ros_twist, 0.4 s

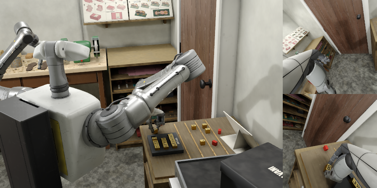R 559 -22 37, 0 0 -100, 98 -20 0, 7, tips 16 33 134, 17 66 135, 7 47 78, -11 43 70. L 381 558 338, 0 0 -100, -100 0 0, 104, tips 9 10 133, 25 -112 135, 6 -113 135, -11 -113 131. Camera -527 -882 823, 70 60 -39, 64 -77 -5

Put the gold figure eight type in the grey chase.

right_twist: {linear: {x: -0.005, y: -0.001, z: 0.086}, angular: {x: 0.02, y: 0.01, z: -0.17}}
right_gripper: {position: 0.000}
right_thumb: {thumb_x: 0.000, thumb_y: 0.009, thumb_z: -0.004}
right_index: {index_x: 0.000, index_y: -0.006, index_z: -0.004}
right_middle: {middle_x: 0.000, middle_y: 0.001, middle_z: -0.006}
right_ring: {ring_x: 0.000, ring_y: 0.000, ring_z: -0.007}
left_twist: {linear: {x: 0.000, y: 0.000, z: 0.000}, angular: {x: 0.00, y: 0.00, z: 0.00}}
left_gripper: {position: 0.104}
left_thumb: {thumb_x: 0.000, thumb_y: 0.000, thumb_z: 0.000}
left_index: {index_x: 0.000, index_y: 0.000, index_z: 0.000}
left_middle: {middle_x: 0.000, middle_y: 0.000, middle_z: 0.000}
left_ring: {ring_x: 0.000, ring_y: 0.000, ring_z: 0.000}
